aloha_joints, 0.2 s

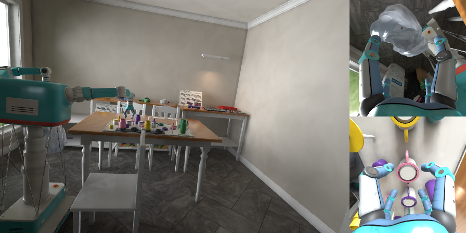R joints 73 83 -81 65 104 -79 39, 482 -602 97, -1 0 -100, 72 -69 -1, 74, tips 0 -44 123, 44 0 123, 0 43 123, -44 0 123. L joints 98 52 -65 110 -72 98 -9, 398 135 247, 0 0 -100, 0 -100 0, 126, tips 0 73 123, 73 0 123, 0 -73 123, -73 0 123. Torso joints 357. Base. Camera -1403 -840 509, 98 -12 -19, -10 -99 12
[1.715, 0.911, -1.126, 1.922, -1.265, 1.708, -0.154, 1.00, 0.000, 0.073, 0.123, 0.073, 0.000, 0.123, 0.000, -0.073, 0.123, -0.073, 0.000, 0.123, 1.272, 1.457, -1.406, 1.127, 1.818, -1.383, 0.686, 0.59, 0.000, -0.044, 0.123, 0.044, 0.000, 0.123, 0.000, 0.043, 0.123, -0.044, 0.000, 0.123, 0.357, 0.000, 0.000, 0.000]

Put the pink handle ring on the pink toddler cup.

[1.715, 0.910, -1.126, 1.922, -1.265, 1.709, -0.154, 1.00, 0.000, 0.073, 0.123, 0.073, 0.000, 0.123, 0.000, -0.073, 0.123, -0.073, 0.000, 0.123, 1.255, 1.450, -1.406, 1.124, 1.818, -1.365, 0.684, 0.59, 0.000, -0.045, 0.123, 0.044, 0.000, 0.123, 0.000, 0.044, 0.123, -0.044, 0.000, 0.123, 0.357, 0.000, 0.000, 0.000]
